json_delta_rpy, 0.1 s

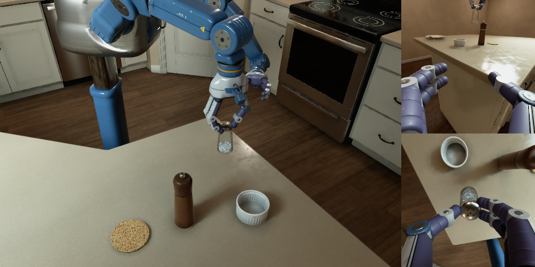R 577 -568 1156, 1 0 -100, -84 -54 -1, 24, tips 0 -19 144, 12 21 146, -12 23 146. L 610 -117 994, -1 -99 -10, -100 1 0, 64, tips 0 41 146, 12 -40 147, -12 -40 147. Camera 669 -1240 1641, -19 77 -61, 97 23 0

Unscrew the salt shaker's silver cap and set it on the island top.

{"right": {"position": {"x": 1.9, "y": 14.3, "z": -4.5}, "grip": 0.07}}
